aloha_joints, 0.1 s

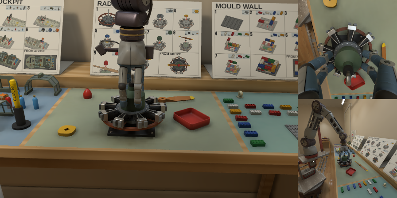R joints -25 28 117 0 35 -27, 726 207 91, 0 0 -100, 62 78 0, 72, tips 18 -43 146, 18 44 146, -18 44 146, -18 -44 146. Torso joints 393. Base. Camera 390 -319 355, 55 74 -40, 81 -59 2
[-0.442, 0.491, 2.042, 0.004, 0.605, -0.464, 0.57, 0.018, -0.043, 0.146, 0.018, 0.044, 0.146, -0.018, 0.044, 0.146, -0.018, -0.044, 0.146, 0.393, 0.000, 0.000, 0.000]

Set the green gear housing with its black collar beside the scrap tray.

[-0.442, 0.491, 2.043, 0.004, 0.605, -0.464, 0.48, 0.018, -0.036, 0.146, 0.018, 0.037, 0.146, -0.018, 0.037, 0.146, -0.018, -0.037, 0.146, 0.393, 0.000, 0.000, 0.000]
